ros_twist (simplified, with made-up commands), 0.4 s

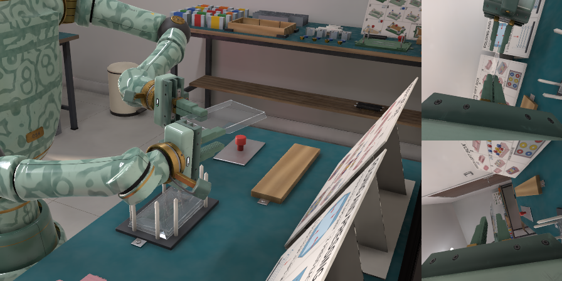R 661 -59 207, 30 95 -1, -6 1 -100, 20. L 586 27 214, 95 -32 -5, -6 0 -100, 1. Base. Camera 983 -849 583, -36 84 -41, 92 40 2

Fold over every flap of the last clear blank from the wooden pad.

right_twist: {linear: {x: 0.026, y: 0.070, z: -0.076}, angular: {x: 0.00, y: 0.00, z: 0.00}}
right_gripper: {position: 0.020}
left_twist: {linear: {x: 0.000, y: 0.000, z: 0.000}, angular: {x: 0.00, y: 0.00, z: 0.00}}
left_gripper: {position: 0.000}
cmd_vel: {linear: {x: 0.000, y: 0.000}, angular: {z: 0.000}}
